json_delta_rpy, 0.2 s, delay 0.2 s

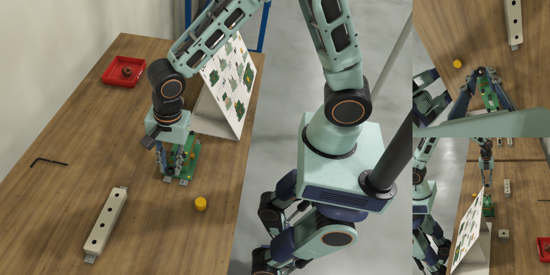R 440 173 127, 1 1 -100, 100 0 1, 27. Base. Camera 254 703 822, 12 -68 -72, -98 -21 3

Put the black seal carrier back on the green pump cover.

{"arm": {"position": {"x": 0.1, "y": -38.6, "z": 2.2}, "grip": 0.01}}
